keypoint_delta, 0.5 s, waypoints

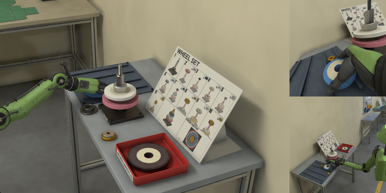R -200 902 1618, 25 64 72, 96 -10 -25, 96, tips 15 -17 121, 21 100 126, 4 110 124, -13 106 121. Base. Camera 930, 1 50 86, 100 -2 0

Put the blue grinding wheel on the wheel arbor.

R500500500512499497488502503t500535507i499487503m500489501r501494502 B500500500
